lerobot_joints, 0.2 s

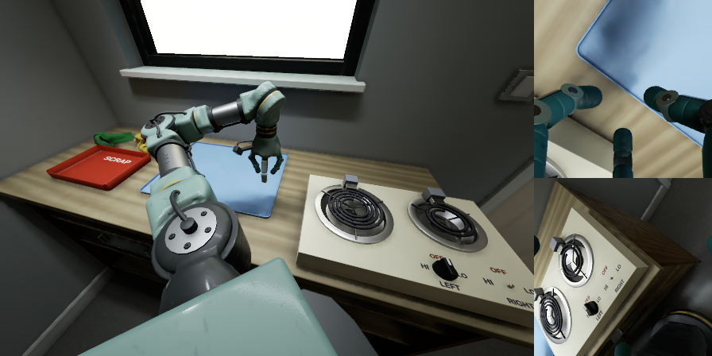R joints 104 48 -79 77 -98 86 -42, 642 -242 1309, 45 50 -74, -49 -55 -67, 142, tips 0 -82 146, 71 41 146, -71 41 146. L joints 98 99 -81 122 -135 135 93, 267 512 1146, -1 4 -100, -50 87 4, 41, tips 0 29 146, 25 -14 146, -24 -14 146. Torso joints 482. Base. Head 64 40. Camera 62 78 1527, 33 69 -64, 90 -44 0
{"right_j1.pos": 103.7, "right_j2.pos": 47.9, "right_j3.pos": -78.7, "right_j4.pos": 77.2, "right_j5.pos": -98.2, "right_j6.pos": 85.6, "right_j7.pos": -41.6, "right_grip.pos": 100, "right_thumb_x.pos": 0.0, "right_thumb_y.pos": -81.8, "right_thumb_z.pos": 146.3, "right_index_x.pos": 71.1, "right_index_y.pos": 40.9, "right_index_z.pos": 146.3, "right_middle_x.pos": -71.0, "right_middle_y.pos": 40.9, "right_middle_z.pos": 146.2, "left_j1.pos": 98.2, "left_j2.pos": 99.5, "left_j3.pos": -81.1, "left_j4.pos": 122.4, "left_j5.pos": -134.6, "left_j6.pos": 135.3, "left_j7.pos": 92.7, "left_grip.pos": 29, "left_thumb_x.pos": 0.0, "left_thumb_y.pos": 28.8, "left_thumb_z.pos": 146.3, "left_index_x.pos": 25.1, "left_index_y.pos": -14.5, "left_index_z.pos": 146.5, "left_middle_x.pos": -24.5, "left_middle_y.pos": -14.3, "left_middle_z.pos": 146.5, "t1.pos": 482.0, "forward.pos": 0.0, "left.pos": 0.0, "turn_left.pos": 0.0, "pan.pos": 64.0, "tilt.pos": 40.0}

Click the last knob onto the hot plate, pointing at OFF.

{"right_j1.pos": 103.6, "right_j2.pos": 47.9, "right_j3.pos": -78.8, "right_j4.pos": 77.1, "right_j5.pos": -98.3, "right_j6.pos": 85.6, "right_j7.pos": -41.6, "right_grip.pos": 100, "right_thumb_x.pos": 0.0, "right_thumb_y.pos": -81.7, "right_thumb_z.pos": 146.3, "right_index_x.pos": 71.1, "right_index_y.pos": 40.8, "right_index_z.pos": 145.9, "right_middle_x.pos": -71.0, "right_middle_y.pos": 40.7, "right_middle_z.pos": 146.2, "left_j1.pos": 96.0, "left_j2.pos": 108.9, "left_j3.pos": -80.0, "left_j4.pos": 119.1, "left_j5.pos": -137.1, "left_j6.pos": 134.6, "left_j7.pos": 76.4, "left_grip.pos": 29, "left_thumb_x.pos": 0.0, "left_thumb_y.pos": 28.8, "left_thumb_z.pos": 146.3, "left_index_x.pos": 24.5, "left_index_y.pos": -14.3, "left_index_z.pos": 146.7, "left_middle_x.pos": -24.6, "left_middle_y.pos": -14.3, "left_middle_z.pos": 146.6, "t1.pos": 482.3, "forward.pos": 0.0, "left.pos": 0.1, "turn_left.pos": 0.0, "pan.pos": 63.9, "tilt.pos": 40.0}
